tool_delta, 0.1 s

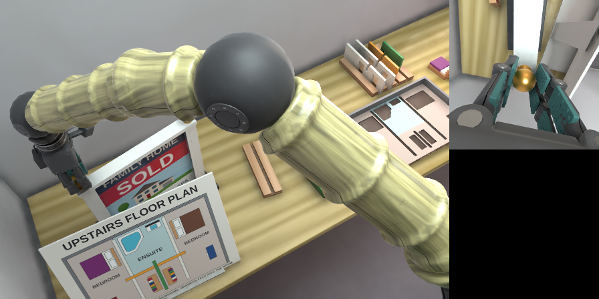R -393 814 513, -1 100 0, 41 1 -91, 28. Base. Camera 1144, -5 81 58, 100 6 0

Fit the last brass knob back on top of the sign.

R502499503500501546472 B500500500
